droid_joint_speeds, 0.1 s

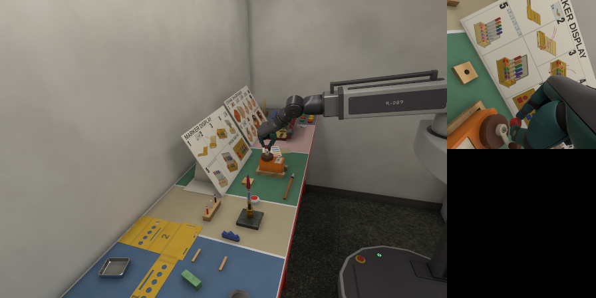R joints 3 84 29 -18 -45 -7, 669 -77 944, 3 -37 -93, 100 8 0, 0, tips 15 37 122, 16 62 122, 7 33 70, -8 29 64, -17 31 57. Torso joints 691. Base. Camera 506 902 1413, 32 -84 -43, -95 -31 -9

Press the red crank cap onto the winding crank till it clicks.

[0.04, -0.10, 0.008, 0.01, 0.10, -0.02, 1.00, 0.000, 0.000, 0.000, 0.000, 0.000, 0.000, 0.000, 0.000, 0.000, 0.000, 0.000, 0.000, 0.000, 0.000, 0.000, 0.000, 0.000, 0.000, 0.00]
